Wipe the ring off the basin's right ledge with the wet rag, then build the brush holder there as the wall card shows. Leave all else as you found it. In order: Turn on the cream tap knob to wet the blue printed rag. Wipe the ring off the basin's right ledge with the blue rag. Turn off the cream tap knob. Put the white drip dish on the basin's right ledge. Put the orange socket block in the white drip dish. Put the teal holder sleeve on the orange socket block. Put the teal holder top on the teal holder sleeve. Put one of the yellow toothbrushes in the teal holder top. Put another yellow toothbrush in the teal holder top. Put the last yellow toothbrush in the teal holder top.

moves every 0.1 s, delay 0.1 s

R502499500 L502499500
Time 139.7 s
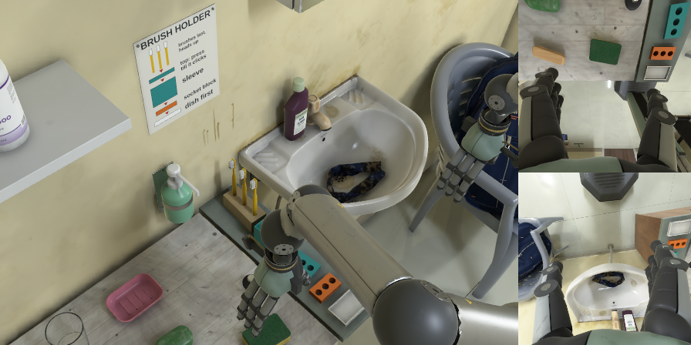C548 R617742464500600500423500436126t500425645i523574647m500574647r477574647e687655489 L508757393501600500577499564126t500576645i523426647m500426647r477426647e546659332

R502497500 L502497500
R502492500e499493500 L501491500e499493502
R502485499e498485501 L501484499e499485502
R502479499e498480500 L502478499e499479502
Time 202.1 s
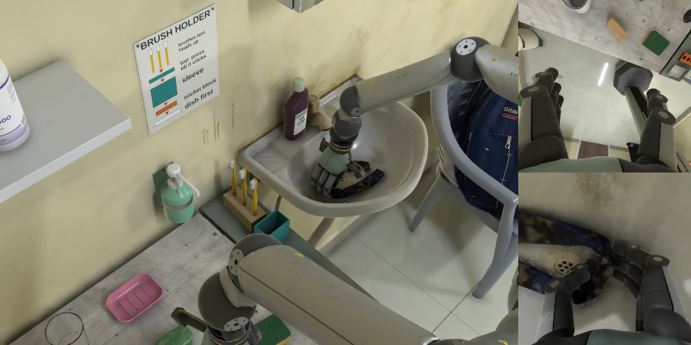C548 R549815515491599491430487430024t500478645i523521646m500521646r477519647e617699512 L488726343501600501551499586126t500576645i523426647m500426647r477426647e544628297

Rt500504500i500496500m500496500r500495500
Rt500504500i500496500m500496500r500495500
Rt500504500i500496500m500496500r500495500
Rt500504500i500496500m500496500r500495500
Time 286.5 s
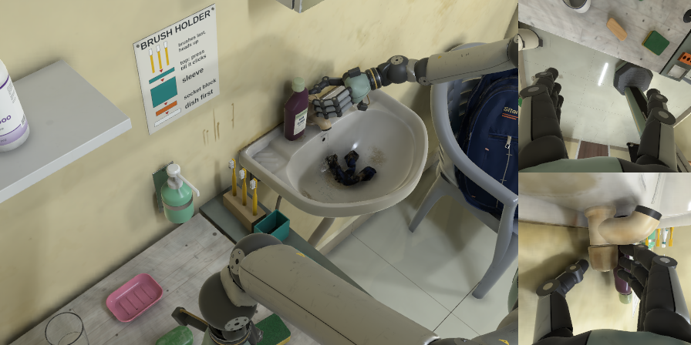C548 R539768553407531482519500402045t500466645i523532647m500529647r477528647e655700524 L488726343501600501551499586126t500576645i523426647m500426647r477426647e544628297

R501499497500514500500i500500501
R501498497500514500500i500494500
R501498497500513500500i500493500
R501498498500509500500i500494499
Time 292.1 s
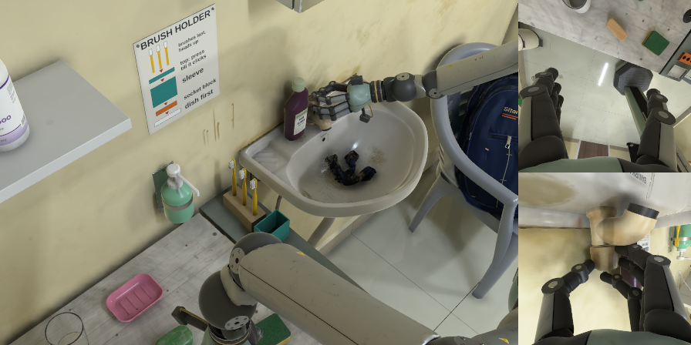C548 R539768553405531510489500401033t500476644i523523646m500527647r477497642e663697524 L488726343501600501551499586126t500576645i523426647m500426647r477426647e544628298

Rm500481494
hold
hold
R499499498501498501500
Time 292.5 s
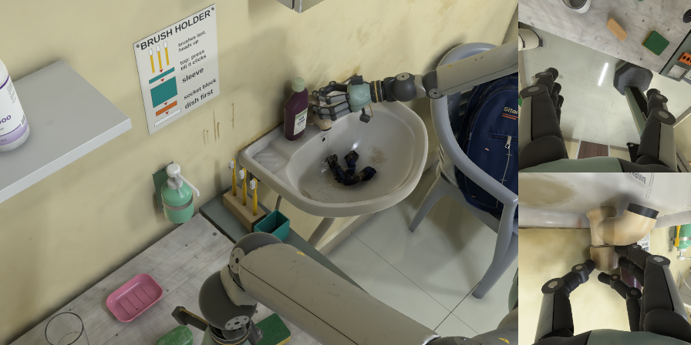C548 R539768553405531510489499401033t500476644i523523646m500527647r477495641e663697524 L488726343501600501551499586126t500576645i523426647m500426647r477426647e544628298

R498498498501495501500
R497498499501492500500
R495498499501491500500
R494498499501491500500
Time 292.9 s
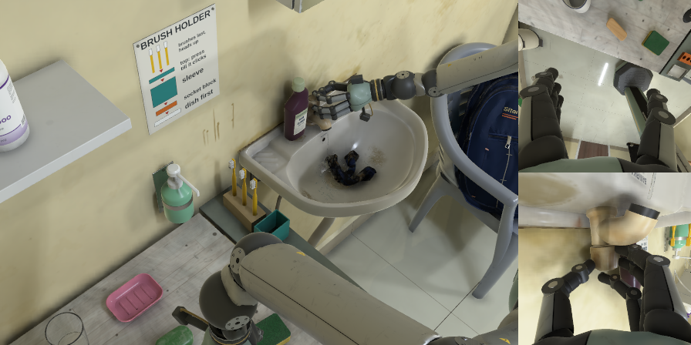C548 R539768553405531505495499400033t500477644i523523647m500527647r477495641e662698524 L488726343501600501551499586126t500576645i523426647m500426647r477426647e544628298

R493498498501491500500t500520493r500501501
R492498498502490500500t500515495i500485495m500483495r500503501
R491498497502490501500t500510497i500487496m500485496r500505502
R490498496501490501500t500506499i500489497m500488497r500506503
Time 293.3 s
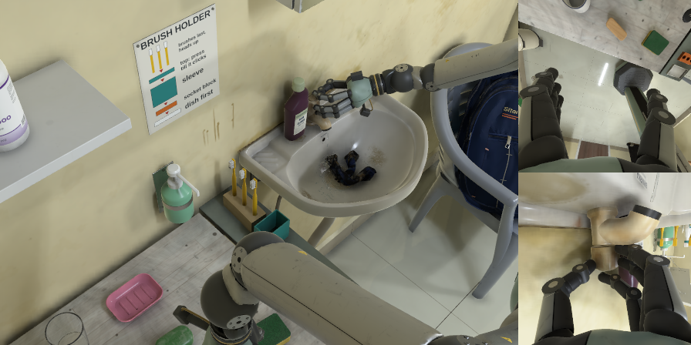C548 R540769554405531494507499400031t500478643i523523647m500527647r477496641e659699524 L489726344500600501551499586126t500576645i523426647m500426647r477426647e544628298

R490498496501490500500t500502501i500492498m500491498r500506503
R490498496501490500500t500501501i500495499m500495499r500506503
R491498495501490501500
R492498496501491501500t500506499i500497500m500496500
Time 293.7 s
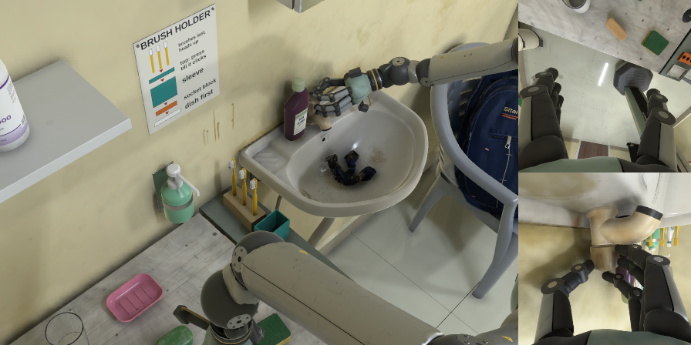C548 R539769554407531481519499402034t500475644i523523647m500526646r477502644e655701523 L489726344500600501551499586126t500576645i523426647m500426647r477426647e544628298

R492498496501491501500t500508498r500501500
R493498496501491501500t500509498i500495500r500499500
R493498496501491501500t500510497i500494499m500495499
R494498495501493500500i500492498m500494498r500498499
